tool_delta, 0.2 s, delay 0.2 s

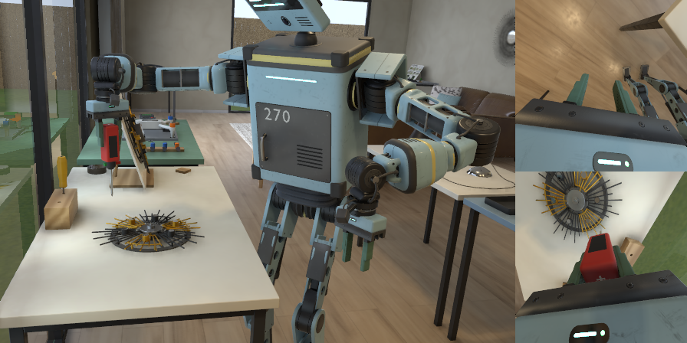R -419 319 1388, 1 100 0, -73 1 -68, 42. L 252 486 1017, 0 100 0, -60 1 80, 45. Base. Camera 598, 1 27 96, 100 -5 0

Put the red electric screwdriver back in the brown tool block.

R408561482499500540490 L500500500 B500500500
